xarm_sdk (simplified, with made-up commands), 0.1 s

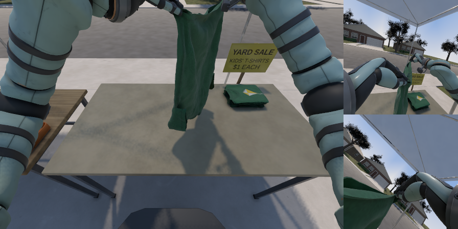R 728 -187 541, 81 9 -58, 58 6 81, 0, tips 12 40 103, 19 41 105, 3 38 105. L 479 -13 541, 18 -90 -40, -97 -8 -25, 0, tips 11 -35 104, 18 -39 104, 3 -42 106. Base. Head 0 41. Camera 134 0 587, 67 0 -74, 0 -100 0
right.set_servo_cartesian([728.0, -186.6, 540.7, 125.4, -0.2, 96.2])
right.set_gripper_position(0)
right.move_thumb(12.5, 39.8, 103.3)
right.move_index(19.0, 41.4, 105.3)
right.move_middle(3.5, 37.8, 105.3)
left.set_servo_cartesian([479.0, -12.7, 540.8, -148.4, -61.6, -113.6])
left.set_gripper_position(0)
left.move_thumb(10.9, -35.4, 104.3)
left.move_index(18.0, -39.0, 104.4)
left.move_middle(2.7, -41.8, 106.3)
base.move(0.0, 0.0, 0.0)
head.move(-0.1, 41.3)

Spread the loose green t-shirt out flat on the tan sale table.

right.set_servo_cartesian([727.8, -186.8, 540.9, 125.4, -0.2, 96.2])
right.move_thumb(18.7, 72.3, 80.8)
right.move_index(13.4, 14.1, 88.4)
right.move_middle(4.8, 25.5, 97.0)
left.set_servo_cartesian([478.9, -12.8, 540.8, -148.4, -61.6, -113.6])
left.move_thumb(18.5, -71.6, 81.4)
left.move_index(14.4, -16.5, 90.5)
left.move_middle(4.2, -27.3, 97.4)
